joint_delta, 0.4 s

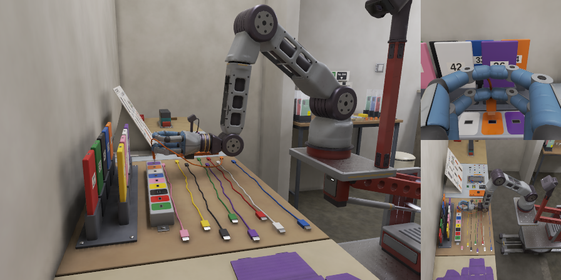R joints -10 49 125 10 -87 89, 978 72 113, 100 0 7, 0 -100 0, 0, tips 18 -6 130, 18 4 130, -18 7 131, -18 -8 131. Torso joints 336. Base. Camera 1008 977 310, -23 -95 -21, -97 23 0

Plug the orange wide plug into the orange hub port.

R500506498500496499501t500508495i500487491m500485490r500515490 B500500500
